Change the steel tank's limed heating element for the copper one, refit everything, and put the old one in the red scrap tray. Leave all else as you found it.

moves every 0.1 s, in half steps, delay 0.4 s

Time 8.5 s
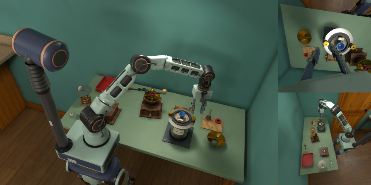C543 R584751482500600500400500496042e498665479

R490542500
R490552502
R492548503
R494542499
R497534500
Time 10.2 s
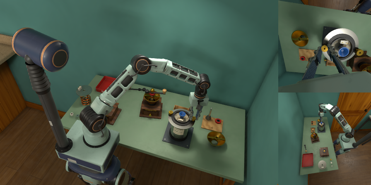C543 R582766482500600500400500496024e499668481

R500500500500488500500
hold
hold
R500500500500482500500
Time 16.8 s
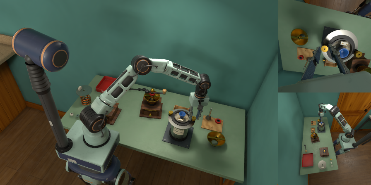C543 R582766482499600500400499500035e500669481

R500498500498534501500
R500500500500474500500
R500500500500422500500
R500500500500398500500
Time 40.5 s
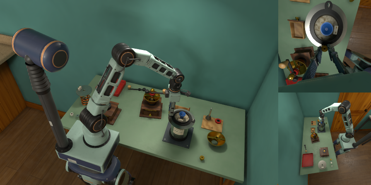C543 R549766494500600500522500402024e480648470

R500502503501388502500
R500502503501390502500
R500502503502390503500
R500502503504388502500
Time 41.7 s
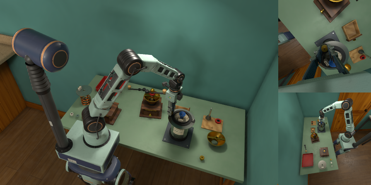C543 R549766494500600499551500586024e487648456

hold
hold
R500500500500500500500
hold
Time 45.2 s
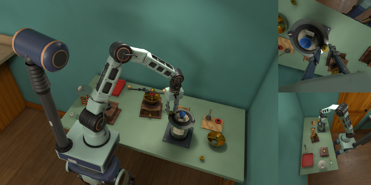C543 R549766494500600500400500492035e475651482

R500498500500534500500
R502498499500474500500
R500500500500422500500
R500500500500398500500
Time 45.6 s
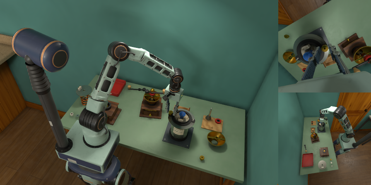C543 R549766494500600500417500556032e473653488

R500500500501394502500
R500500500501394502500
R500500500501394502500
R500500500501396502500
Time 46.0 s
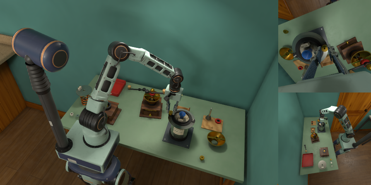C543 R548766494500600500402500521024e474652485

R500500500501396502500
R500500500501396502500
R500500500501394502500
R500502500501394502500
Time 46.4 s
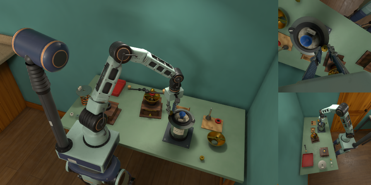C543 R548766494500600500416500445024e476649479

R500502500501396502500
R501502502501396502500
R501502502501394502500
R501502502501394502500
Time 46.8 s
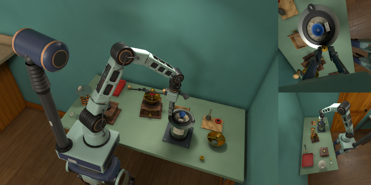C543 R548766494500600500480500402024e478648473

R501502502503396500500
R500502503503396500500
R500502503503396500500
R500502503501394502500
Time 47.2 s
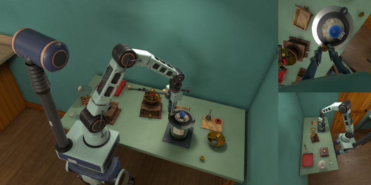C543 R549766494500600500547500412024e480648469

R500502503501396502500
R500502503501394502500
R500502503504396502500
R500502503504396502500
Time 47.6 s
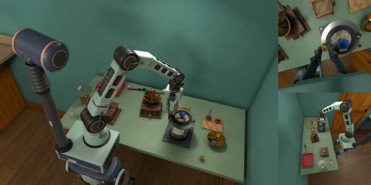C543 R549766494501600500595499470024e483647464

R498502504501396502500
R498502504501394502500
R498502504503394500500
R498502504503396500500
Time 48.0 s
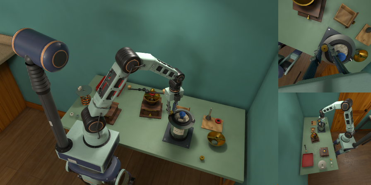C543 R549766494500600500584500554024e486647458

R498502504503402500500
R497502502501440502500
R497502502501478502500
hold
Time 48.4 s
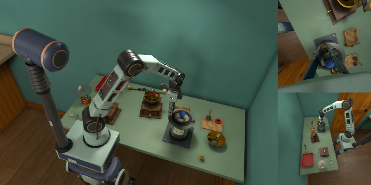C543 R549766494501600500530500596024e487647455

R497502502501500502500
hold
R500500500500500500500
hold
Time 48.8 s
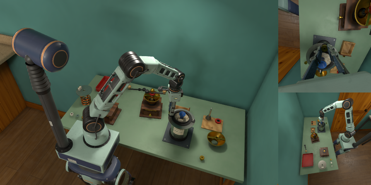C543 R549766494500600499493501600024e489648452

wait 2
R498502501501512502510
R497502502501530502500
R497502502500562500500
R500500500500592500500
R500500500500606500500
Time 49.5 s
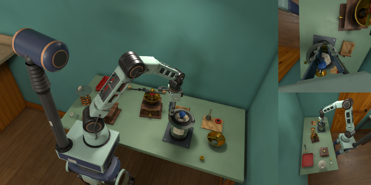C543 R549766494500600500496500600025e489648452

R502500499498608501500
R500500500498608501500
R500500500497610500500
R500500500497610500500
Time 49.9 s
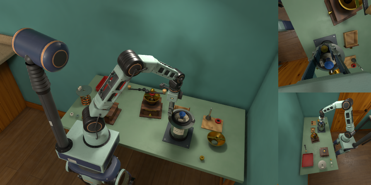C543 R549766494500600501553499585035e487647456

R500500500498608501500
R502500499498608501500
R500500500497610500500
R500500500499608498500
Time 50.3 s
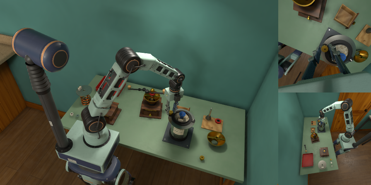C543 R549766494500600500598500519035e484647461

R500500500499610498500
R500500500498608501500
R500502500498606501500
R500502500499608498500
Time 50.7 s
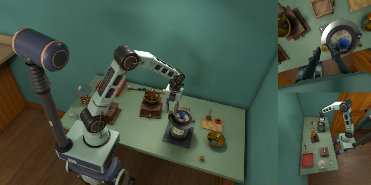C543 R549766495500600500587500450035e483647465

R500500500499608498500
R500498500500608500500
R502500499500608500500
R502500499498610501500
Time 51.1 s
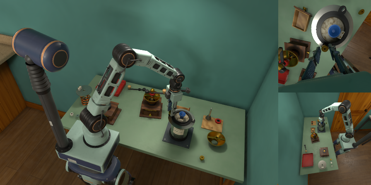C543 R549766494500600500523500403035e480648470

R500500500498608501500
R500500500499608498500
R500500500499610498500
R500500500499608498500
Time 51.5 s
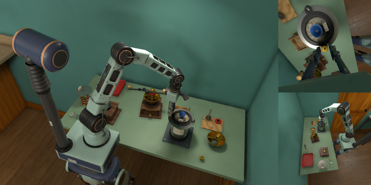C543 R549766494500600500437500422035e477649476

R500500500498608501500
R500500500498608501500
R500500500499604498483
R500498500499576498500
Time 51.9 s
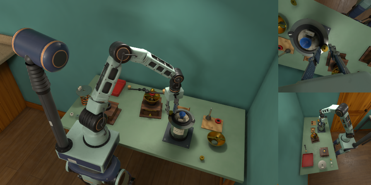C543 R549766494500600500402500483035e475650481

R500498500500536500500
R500500500500474500500
R500500500500422500500
R500500500500398500500
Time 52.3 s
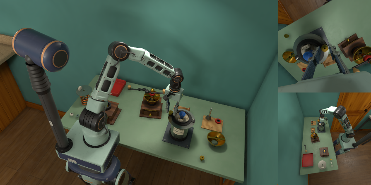C543 R548766494500600500417500556032e473653488

R500500500501394502500
R500500500501394502500
R500502500501394502500
R500502500501396502500
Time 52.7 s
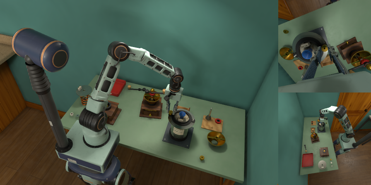C543 R548765495500600500402500521024e473652485

R500502500501396502500
R500502500501396502500
R500502500501394502500
R500502500501394502500
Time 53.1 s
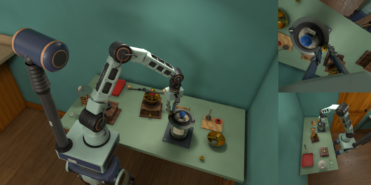C543 R548765494500600500417500445024e476649479

R500502500501396502500
R501502502501394502500
R501502502501396502500
R501502502501394502500
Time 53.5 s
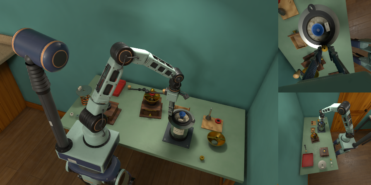C543 R548765494501600500480500402024e478648473

R501502502501394502500
R501502502503396500500
R500502503503396500500
R500502503501394502500
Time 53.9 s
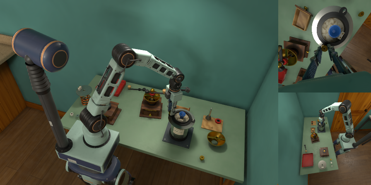C543 R549765494500600499555499417024e481647468

R500502503501394502500
R500502503504396502500
R500502503504396502500
R500502503501394502500
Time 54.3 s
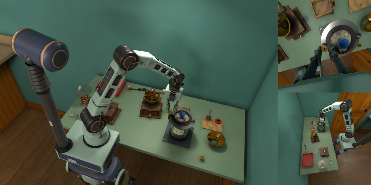C543 R549765494501600500596499470024e482647464

R498502504501396502500
R498502504503396500500
R498502504503394500500
R498502504503396500500
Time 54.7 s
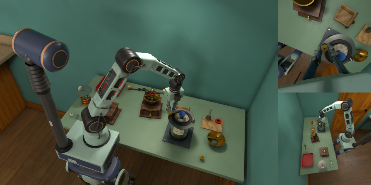C543 R549765494500600500584500555024e485647459

R497502502503404500500
R497502502501438502500
R497502502501478502500
hold
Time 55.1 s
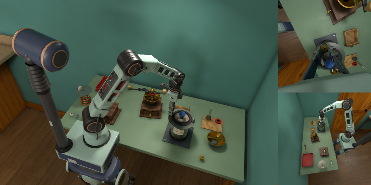C543 R549765494500600500530500595024e487647455

R497502502501500502500
hold
R497502502501502502510
R497502502501512502500
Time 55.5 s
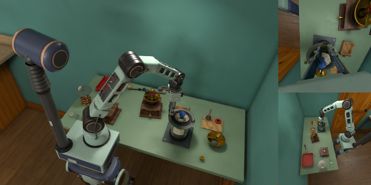C543 R549765494501600499493501600024e489648452

R498502501501528502500
R500502500500562500500
R502500499500592500500
R500500500498606501500
R500500500498610501500
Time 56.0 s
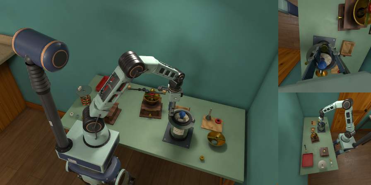C543 R548765494500600500499500600035e489648452

R500500500497610500500
R500500500497608500500
R500500500497608500500
R502500499500608500500
